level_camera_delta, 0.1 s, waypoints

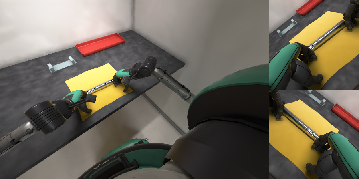R -55 423 313, -15 98 -11, -77 -5 63, 44, tips 15 18 124, 21 77 125, 4 77 125, -12 78 122, -28 80 109. L -198 422 204, 15 98 12, 40 5 -91, 46, tips 15 -17 124, 21 -77 125, 4 -78 125, -12 -78 121, -27 -80 109. Base. Camera 1298, 4 81 58, 100 -5 0

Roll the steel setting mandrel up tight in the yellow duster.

R498503502500500501493t500503500i500496500m500496500r500495500l500493500 L499504502500501501491t500496500i500505500m500505500r500505500l500506500 B500500500
